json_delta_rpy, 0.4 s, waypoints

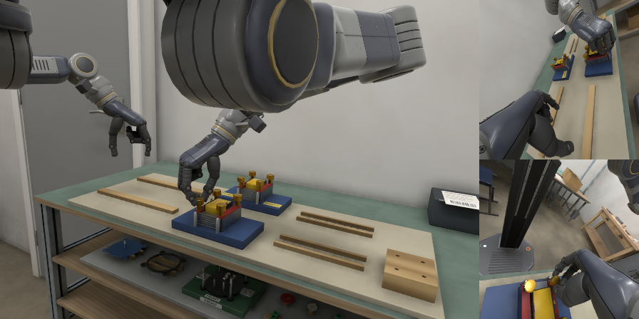R 367 28 91, 0 0 -100, -80 61 0, 4, tips 11 36 123, 24 61 125, 3 49 120, -10 43 56, -22 41 51. L 436 299 144, 0 -1 -100, -64 77 0, 46, tips 15 -5 125, 15 -88 126, 7 -43 74, -10 -40 66, -22 -39 60. Base. Camera -157 -336 329, 86 45 -23, 47 -88 4

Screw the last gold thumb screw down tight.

{"right": {"position": {"x": -3.4, "y": -0.4, "z": -0.2}, "rotation": {"roll": 0.0, "pitch": 0.1, "yaw": -0.1}, "grip": 0.00, "thumb": {"thumb_x": 18.1, "thumb_y": 29.9, "thumb_z": -15.1}, "index": {"index_x": -4.0, "index_y": -19.0, "index_z": -8.0}, "middle": {"middle_x": 2.1, "middle_y": 1.1, "middle_z": 0.7}, "ring": {"ring_x": -0.2, "ring_y": 0.2, "ring_z": -0.4}, "little": {"little_x": 0.4, "little_y": 0.0, "little_z": 0.0}}, "left": {"position": {"x": -1.7, "y": -0.1, "z": 0.3}, "rotation": {"roll": 0.1, "pitch": -0.1, "yaw": 0.0}, "thumb": {"thumb_x": 0.0, "thumb_y": 0.1, "thumb_z": 0.0}, "index": {"index_x": 0.0, "index_y": -0.2, "index_z": 0.0}, "middle": {"middle_x": 0.0, "middle_y": 0.0, "middle_z": -0.5}, "ring": {"ring_x": -0.1, "ring_y": -0.5, "ring_z": -0.7}, "little": {"little_x": 0.2, "little_y": 0.0, "little_z": 0.1}}}
